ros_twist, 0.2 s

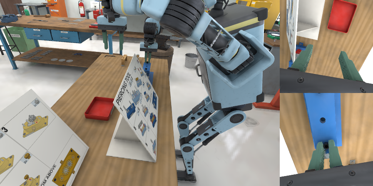R 423 -106 976, 1 1 -100, 99 12 1, 12. L 560 220 1161, -1 0 -100, 100 1 -1, 57. Base. Camera 372 885 1380, 7 -83 -56, -99 -12 5

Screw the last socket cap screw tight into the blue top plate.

right_twist: {linear: {x: 0.000, y: 0.000, z: 0.000}, angular: {x: 0.00, y: 0.00, z: 0.00}}
right_gripper: {position: 0.000}
left_twist: {linear: {x: 0.000, y: 0.000, z: 0.000}, angular: {x: 0.00, y: 0.00, z: 0.00}}
left_gripper: {position: 0.057}
cmd_vel: {linear: {x: 0.000, y: 0.000}, angular: {z: 0.00}}
